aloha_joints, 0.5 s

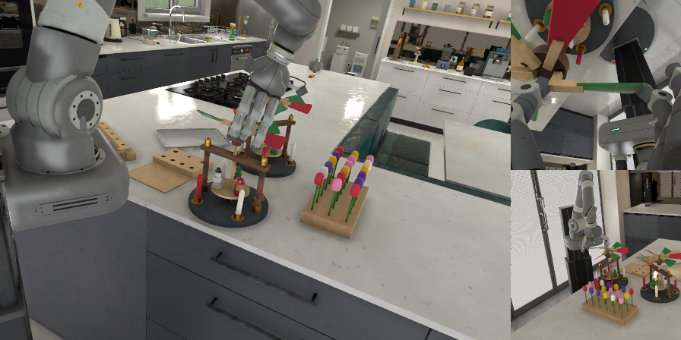R joints -35 20 -47 108 -7 94 72, 469 9 282, -28 17 -94, -51 -86 0, 113, tips 0 -71 176, 30 95 176, 0 65 178, -30 95 176. Torso joints 879. Base. Camera -23 -698 569, 56 71 -43, 82 -56 14
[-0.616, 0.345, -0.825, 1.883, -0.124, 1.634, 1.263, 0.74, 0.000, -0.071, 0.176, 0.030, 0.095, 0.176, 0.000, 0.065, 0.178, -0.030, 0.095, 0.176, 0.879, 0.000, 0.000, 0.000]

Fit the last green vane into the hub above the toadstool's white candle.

[-0.626, 0.308, -0.834, 1.958, -0.049, 1.507, 1.280, 0.64, 0.000, -0.054, 0.177, 0.030, 0.095, 0.176, 0.000, 0.037, 0.177, -0.030, 0.095, 0.176, 0.879, 0.000, 0.000, 0.000]
